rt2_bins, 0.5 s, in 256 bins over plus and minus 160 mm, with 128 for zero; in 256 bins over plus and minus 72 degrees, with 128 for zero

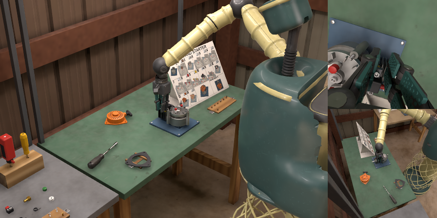R 739 -140 107, -2 -1 -100, 100 -3 -2, 19. Base. Camera -509 1472 1279, 53 -69 -50, -79 -61 0

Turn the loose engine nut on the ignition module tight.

0 121 124 128 128 128 128 222 128 128 128
